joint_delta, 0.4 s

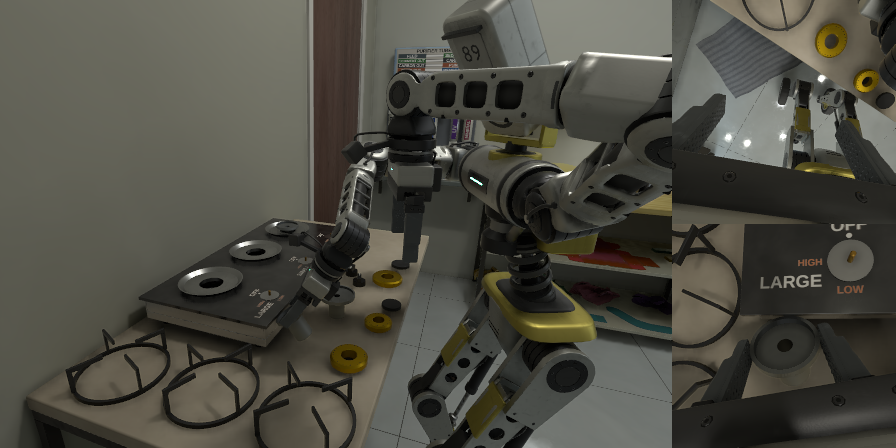R joints 95 -13 -114 73 -115 72 103, 504 116 92, 57 -6 -82, -11 -99 0, 65. L joints -15 122 41 124 -52 90 -131, 308 260 315, 0 0 -100, 0 -100 0, 110. Torso joints 400. Base. Camera 407 796 517, 1 -95 -32, -100 -2 2

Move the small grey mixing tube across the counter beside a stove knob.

R593570571562560553441491 B500500500
